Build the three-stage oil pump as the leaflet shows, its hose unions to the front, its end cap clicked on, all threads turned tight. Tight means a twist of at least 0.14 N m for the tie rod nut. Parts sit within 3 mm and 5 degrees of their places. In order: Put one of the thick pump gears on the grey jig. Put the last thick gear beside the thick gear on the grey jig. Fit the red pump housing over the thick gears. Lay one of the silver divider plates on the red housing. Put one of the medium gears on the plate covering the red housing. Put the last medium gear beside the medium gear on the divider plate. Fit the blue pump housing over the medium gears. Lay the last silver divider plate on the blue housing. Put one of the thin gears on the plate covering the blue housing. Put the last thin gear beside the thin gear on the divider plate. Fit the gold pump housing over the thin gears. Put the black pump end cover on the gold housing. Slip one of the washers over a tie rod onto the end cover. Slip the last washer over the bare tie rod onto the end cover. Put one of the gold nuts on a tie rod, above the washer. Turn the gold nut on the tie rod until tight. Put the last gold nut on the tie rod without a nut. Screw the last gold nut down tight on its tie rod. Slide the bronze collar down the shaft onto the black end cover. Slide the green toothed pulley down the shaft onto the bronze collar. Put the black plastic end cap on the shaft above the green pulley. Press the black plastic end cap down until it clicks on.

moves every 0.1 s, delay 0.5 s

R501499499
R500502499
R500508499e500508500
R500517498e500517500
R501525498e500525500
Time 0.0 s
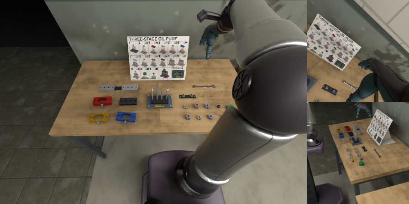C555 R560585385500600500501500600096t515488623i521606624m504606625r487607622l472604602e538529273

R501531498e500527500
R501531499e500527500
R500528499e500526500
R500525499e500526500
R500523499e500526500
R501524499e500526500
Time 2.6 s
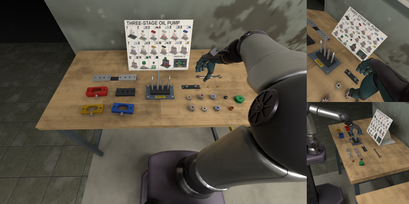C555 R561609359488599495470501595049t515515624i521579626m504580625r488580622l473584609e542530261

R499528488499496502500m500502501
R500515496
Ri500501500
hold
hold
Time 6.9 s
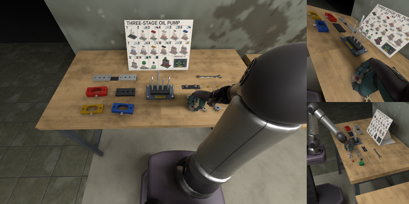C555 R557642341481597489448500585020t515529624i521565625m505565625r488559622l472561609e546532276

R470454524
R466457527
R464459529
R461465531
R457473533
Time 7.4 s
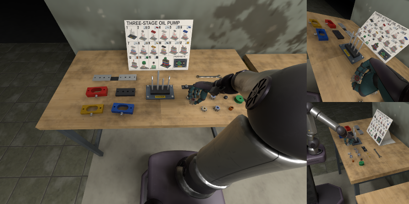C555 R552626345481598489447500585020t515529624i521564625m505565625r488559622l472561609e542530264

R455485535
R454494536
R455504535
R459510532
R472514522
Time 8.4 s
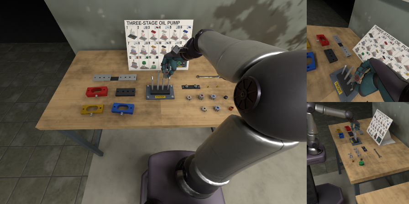C555 R518611372481597488447500585020t515529624i521564625m505565625r488559622l472561609e541531274

hold
R501499499500499500500
hold
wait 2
R501499498
R502500497
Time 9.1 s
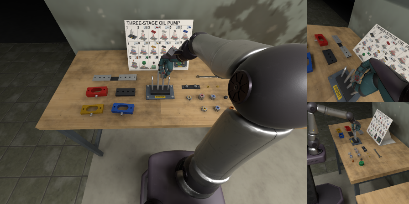C555 R517613373481597488447500585020t515529624i521564625m505565625r488559622l472561609e541531275

R503502496
R502503497
R502504498
R501504499
R501505499
R500505499
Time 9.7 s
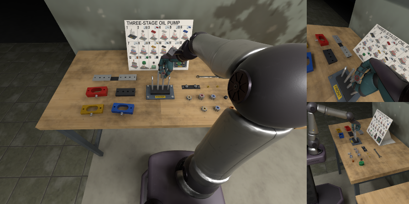C555 R517613373481597488446500584020t515529624i521564625m505565625r488559622l472561609e541531275

R500504498
R501502498
hold
hold
hold
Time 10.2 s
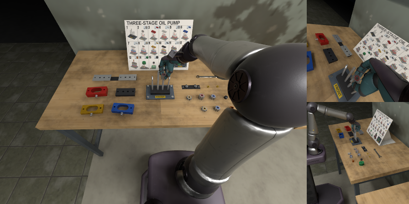C555 R517615372481597488446500584020t515529624i521564625m505565625r488559622l472561609e541531276

R501505499
R501511499
R501522498
R501529498
R501534498
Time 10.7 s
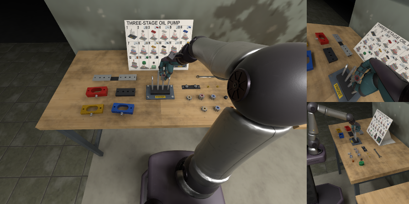C555 R517616372481597488446500584020t515529624i521565625m505565625r488559622l472561609e541531276

R501534499
R501530499
R501525498
R501518498
R501512498
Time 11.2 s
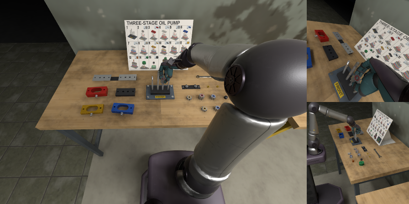C555 R517626372481597488446500584020t515529624i521565625m505565625r488559622l472561609e542532280

hold
hold
Rt501517495m499492498
hold
hold
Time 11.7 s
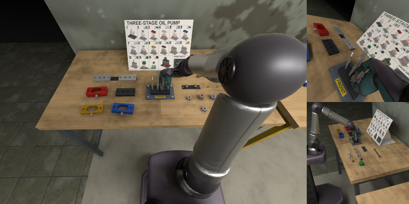C555 R517636372481597488446500584020t515529624i521565625m505565625r488559622l472561609e542534286

Rt500509498i500494499m501496499
Rt501500500i500499500m501500500
Rt500498500i500502500m501502500r500502500l500502500
Rt501496500i500504500m500504500r500505500l500505500
Rt500490500i500510500m500510499r500511500l499514500
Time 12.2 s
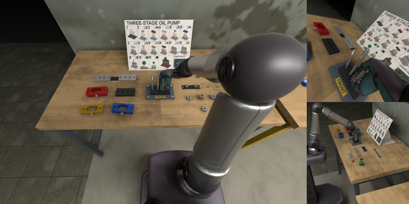C555 R517637372481597488446500584021t515529624i521565626m504566626r488559622l472561609e542534286

Rt500488500i500513499m500511499r500516500l500513501
Rt500492500i500508499m500507499r500514500l500513500
Ri500503500
Ri500499500
hold
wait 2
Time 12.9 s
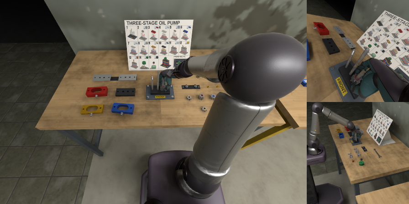C555 R517637372481597488446500584046t515517624i521578625m504578625r488575622l472576610e542534286

R500492499
R500479499
R500461499
R500446499
R507441498500500501500
R519445497499500501500
R535460494498501502500
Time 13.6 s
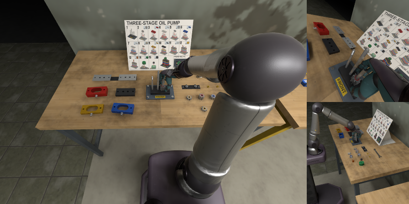C555 R517635372481597488446500584046t515516624i521577625m504578625r488578622l472580609e542534285

R551478491498501503500
R561496489498501503500
R566508489498501503500
R566516489498500503500
R565519489498500503500e510506526
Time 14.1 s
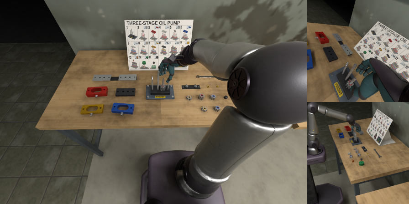C555 R521614372480597488446500584046t515516624i521577625m504578625r488578622l472580609e542531275

R564521489498500503500
R563521489498501503500
R561525490498501503500
R557531491498501503500
R543533492
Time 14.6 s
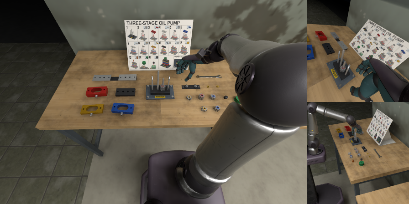C555 R546614368476596485448500585046t515516624i521577625m504578625r488578622l472580609e546532279

R525529495
R509519497
R501510499500500500500
hold
R500500499
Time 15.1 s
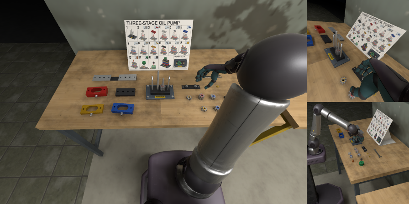C555 R574627363471594483449500586046t515516624i521577625m504578625r488578622l472580609e554537293

R500499499
hold
hold
hold
R497506497
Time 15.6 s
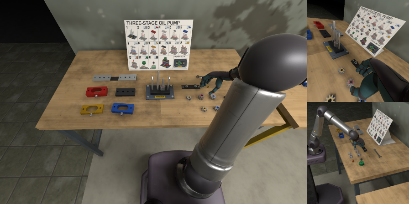C555 R576632362470594483449500586046t515516624i521577625m504578625r488578622l472580609e557539296

R494514496500499500500
R492525495
R493530496
R495528496
R498520498
R500511498
hold
R500501499
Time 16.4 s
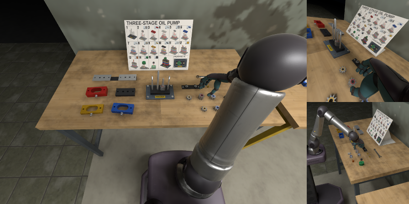C555 R574637362471594482448500585046t515516624i521577625m504578625r488578622l472580609e557540298

hold
hold
Rt500512500i500489500m500488500r500488500l501489500
hold
Rt500511500i500489500m500488500r500487500l500489500
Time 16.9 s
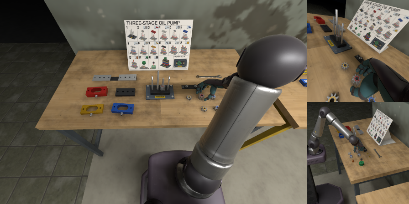C555 R573644361471594482448500585046t515516624i521577625m504578625r488578622l472580609e559541300

Rt500500499i500501500m500500499r500496500
Rt500506498i500498499m500499499r500497500l500496500
Rt501513496i500494498m500498499
Rt501518495i500490498m500495499
hold
Ri500490498m500494498r500499500
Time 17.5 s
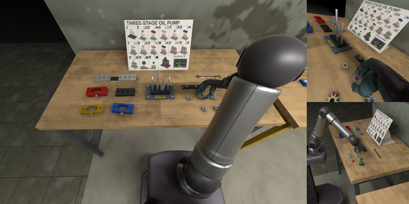C555 R573644361471594482448500585024t515527624i521567625m504566625r487565622l472568610e559541300

Rt502515496m500493498l500499500
Rt502516495i500489497r500498500l500498500
Rt502517495m500493498
hold
hold
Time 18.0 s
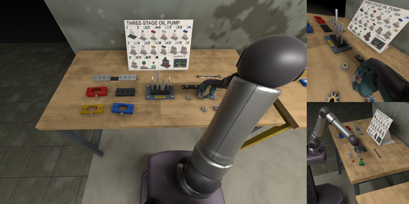C555 R573644361471594482448500585021t515531623i521566625m504567625r488563622l472565610e559541300

R500493499
R500487499
R499476499
R497467500
R488457502500499500500
R477451503
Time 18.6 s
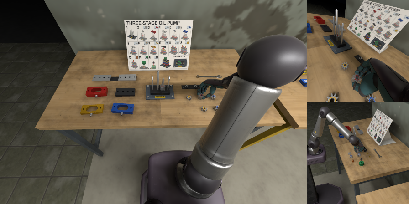C555 R573643361471594482448500585021t515530623i521566625m504566625r488561622l472563610e559541300

R465451505
R458454506
R454457507
R453457507
R453458507
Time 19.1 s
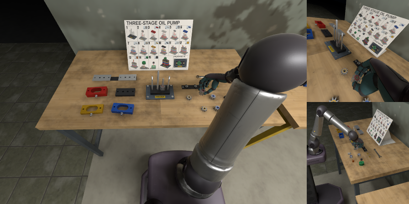C555 R570630362471594482447500585021t515530623i521566625m504566625r488561622l472563610e554537292

R453458507
R450463508i499489497m500492497
R447469509
R443480509500499500500
R441489510
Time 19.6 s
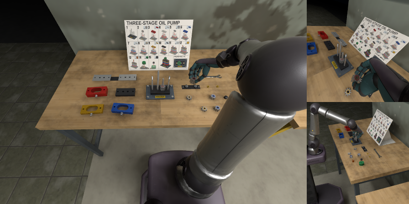C555 R551611365471594482447500585021t515530623i521566625m504566625r488561622l472563610e546532279

R439497509
R441501509500500501500
R455502507
R472501504
R488499501
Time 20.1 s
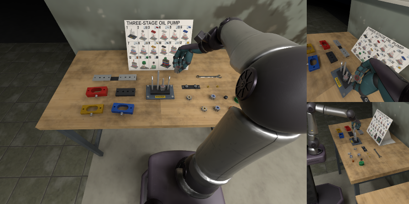C555 R528599369472594481446501584020t515530623i520566625m504566625r488561622l472563610e543531274

hold
hold
hold
hold
hold
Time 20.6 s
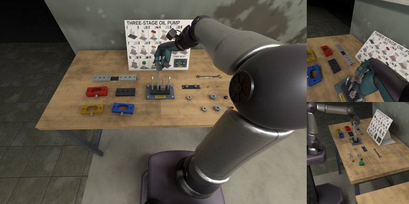C555 R510600372471594481446501584020t516530623i520566625m504566625r488561622l472563610e542531275

hold
hold
hold
R502499499
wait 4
R502500498
R503501497
R503503497t500517495m501492497
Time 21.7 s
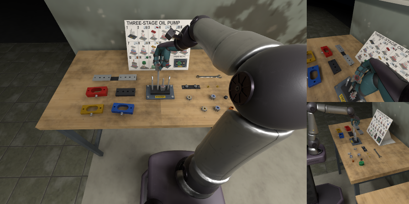C555 R510600373471594481446500584020t515530623i520566625m504566625r488561622l472563610e541531275

R502503497
R501504498
R500505499
R500505499
R501505499
hold
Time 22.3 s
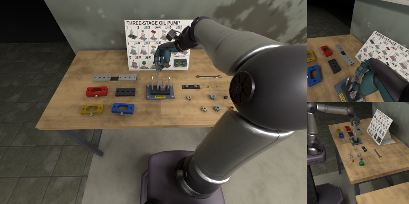C555 R511601372471594481446500584020t515530624i520566625m504566625r488561622l472563610e542531275

hold
hold
R501506498
R501513498t502517495
R501524498
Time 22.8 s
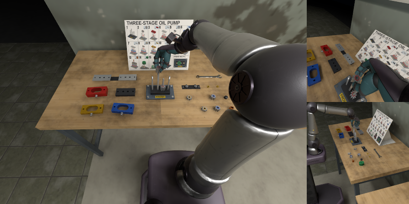C555 R511603372471594481446500584020t514530624i520566625m505566625r488561622l472563610e542531275

R501533499
R501539499
R501542499e496504516
R501538498
R501533498501500499500
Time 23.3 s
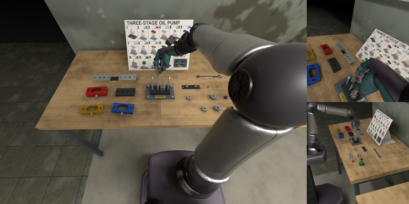C555 R511607372471594481446500584020t515530624i520566625m505566625r488561622l472563610e542532276

R501525498
R501518499
R501510499
hold
hold
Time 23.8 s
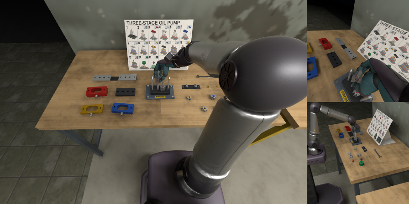C555 R510623372471594481446500584020t515530624i520566625m505566625r488561622l472563610e541533283

hold
hold
R501500499
R501502499t503517495
R501504499
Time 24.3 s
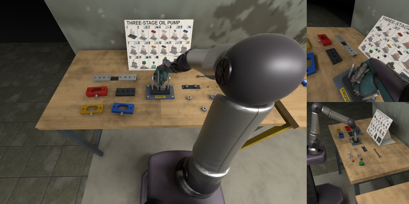C555 R511628372472594482446500584020t515530624i520566625m505566625r488561622l472563610e541534285

R501505499
R501505499
R501506499
R501506499
R501506499
R501505499
R501505498
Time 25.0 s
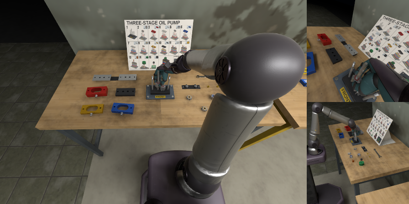C555 R511630372472594482446500584020t516530624i520566625m505566625r488561622l472563610e541534286

R501505498
R501505499
R501506499
R501506499
R501506499
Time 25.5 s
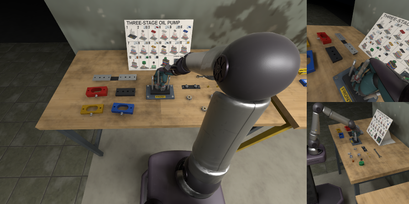C555 R511633372472594482446500584020t516530624i520566625m505566625r488561622l472563610e541534288

R501504499
hold
R501500498
hold
hold
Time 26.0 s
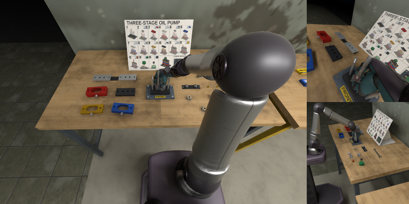C555 R511636372472594482446500584020t516530624i520566625m505566625r488561622l472563610e541535289

Rt501513496i500492498m500494498
Rt500504499i500497499m500498499
Rt500499500i500501500m500501500r500501500l500501500
R501499499t500497500i500503500m500503500r500504500l500504500
Rt500495500i500504500m500505500r500506500l500506500
Rt500481500i500517500m500517500r500521500l498520500
Rt500476500i500523500m500520500r500520500l499523500
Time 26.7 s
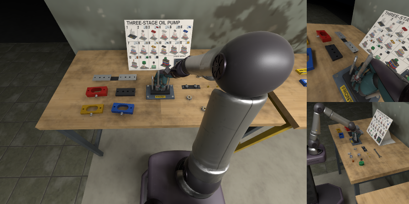C555 R511636372472594482446500584021t516530624i520567625m505566625r488561622l472563610e541535290

Rt500481500i500516500l500517499
Rr500511499l502507499
Rt499497500l502503499
hold
Rm499500500l500502499
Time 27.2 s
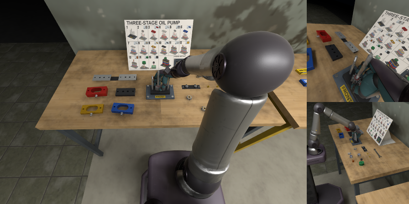C555 R511636372472594482446500584054t516514624i520583626m505582626r487579622l471582610e541535290

hold
hold
R501497499l500499501
R501485499
R500470499l500499500
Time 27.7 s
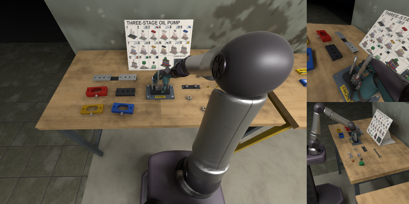C555 R511636372472594482446500584070t515504624i520589626m504589625r487590621l473591609e541535290

R500453499l500501500
R500441499
R501434499
R498433499
R483445498500503499500
R464460498501506497500
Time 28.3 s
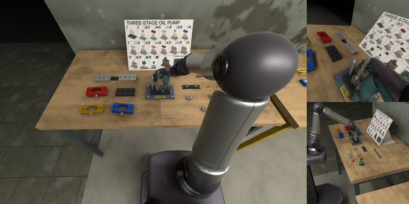C555 R511631372472594482446500584070t515504624i520589626m504589625r487590621l473590609e541534285

R446479497502508494500
R436492497503509493500
R433503497503510493500
R433510497503510493500
R434515497503511493500
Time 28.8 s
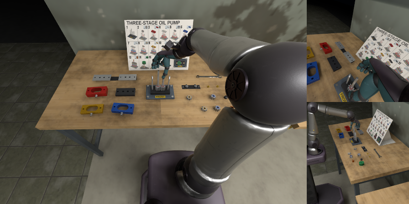C555 R508605372472594483448500585070t515504624i520589626m504589625r487590621l472592608e540531274

R434520497503511493500
R435522497503511494500
R436523498503510494500
R436523498503510493500e451514516
R436523498503510493500e444518513
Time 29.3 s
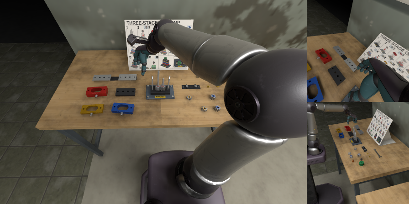C555 R478605372482598490462503592070t515504624i520589626m504589625r487590621l472592608e536531274

R436523497503511493500
R437524497503511493500
R442529497503510494500
R450534497502508495500
R468532498502505497500
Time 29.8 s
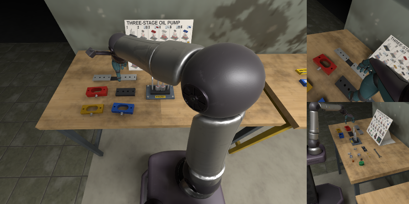C555 R453614371490599495475502597070t515504624i520589626m504589625r487590621l472592608e518536282

R484525499501503498500
R497513499
R501506499
hold
hold
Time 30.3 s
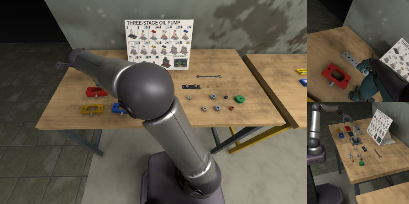C555 R428626371499600499489501599070t515504624i520589626m504589625r487590621l472592608e495549286

hold
hold
hold
R498505500
R495513501500500501500
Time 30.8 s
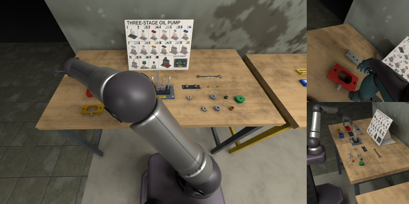C555 R426632371501600500491500600070t515504624i520589626m504589625r487590621l472592608e493550286

R494524501
R496529501
R498526500
R500519500
R501510499
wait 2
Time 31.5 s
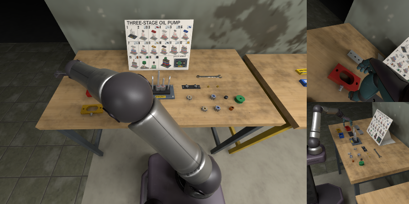C555 R424637371500600500491500600070t515504624i520589626m504589625r487590621l472592608e490553288

hold
hold
Rt500513500i501489500m500488500r500488500l500487501
hold
Rt500512500i500489500m500488500r500488500l500488500
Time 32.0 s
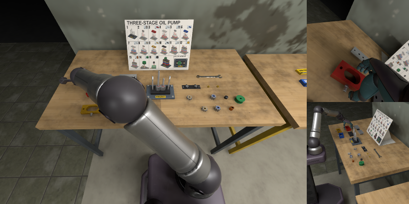C555 R424644371500600500491500600070t515504624i520589626m504589625r487590621l472592608e488555288

Rt500501500i500499500m501500500r500495500l500498499
Rt501518497i499492499m501497499r500498500
Rt503536491i499484497m501492498r500496500l500501500
Rt504544486i499479496m500489497r501495499
Rt503541486i500478495m500488497r501494499
Rt503544484i500474494m500484496r501493499l500495500
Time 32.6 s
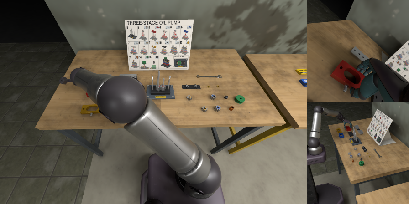C555 R424644371500600500491500600051t515513625i521579626m504579626r487578622l472577609e488555288

hold
hold
Rt502541486i500475495r500494499
Rt501538488i500477495m500486497
Rt501536489i500478495m500487497r500495499
